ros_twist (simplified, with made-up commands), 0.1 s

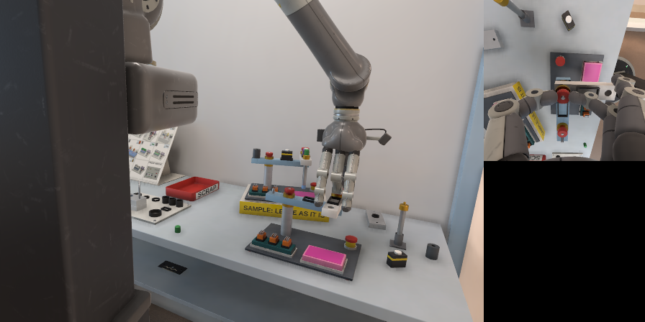R 427 -370 160, -2 -2 -100, -97 24 1, 18, tips 0 -24 157, 30 94 177, 0 17 160, -30 95 176. Base. Camera -338 -290 385, 95 22 -21, 23 -97 4

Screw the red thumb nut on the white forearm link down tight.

twist: {linear: {x: 0.000, y: 0.000, z: 0.000}, angular: {x: 0.00, y: 0.00, z: 0.00}}
gripper: {position: 0.003}
thumb: {thumb_x: 0.000, thumb_y: -0.050, thumb_z: 0.030}
index: {index_x: 0.000, index_y: 0.000, index_z: 0.000}
middle: {middle_x: 0.000, middle_y: 0.110, middle_z: 0.070}
ring: {ring_x: 0.000, ring_y: 0.000, ring_z: 0.000}
cmd_vel: {linear: {x: 0.000, y: 0.000}, angular: {z: 0.00}}
